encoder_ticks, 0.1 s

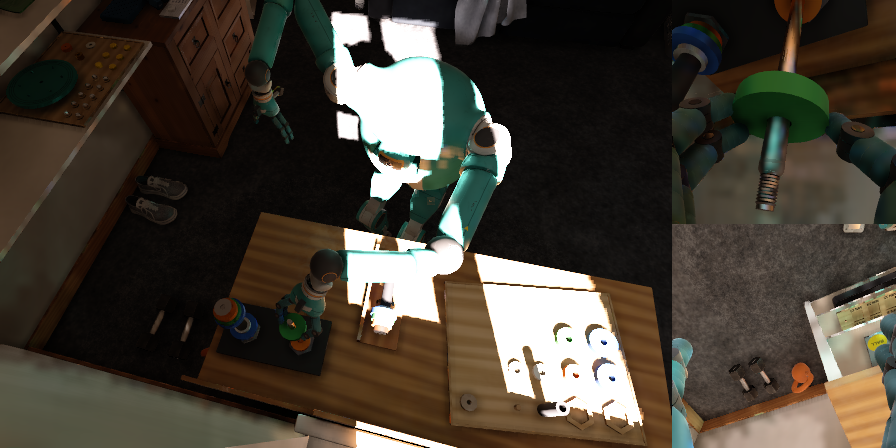R joints 88 146 -77 144 109 -68 -72, 225 -435 190, 0 -1 -100, 0 100 -1, 126, tips 0 -75 146, 12 74 147, -12 74 147. L joints 99 32 -42 67 51 -84 -48, 724 50 222, 50 -13 -85, 10 99 -10, 55, tips 0 36 145, 12 -38 147, -12 -33 146. Torso joints 403. Base. Camera 833 299 1181, -37 -30 -88, -56 82 -4
3052,3712,1168,3683,3286,1269,1226,126,0,-75,146,12,74,147,-12,74,147,3174,2410,1571,2810,2624,1091,1500,55,0,36,145,12,-38,147,-12,-33,146,403,0,0,2048

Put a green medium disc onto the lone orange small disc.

3051,3712,1167,3683,3285,1270,1226,126,0,-75,146,12,74,147,-12,74,147,3122,2408,1544,2824,2605,1144,1515,40,0,11,138,12,-13,141,-12,-15,142,404,0,0,2048
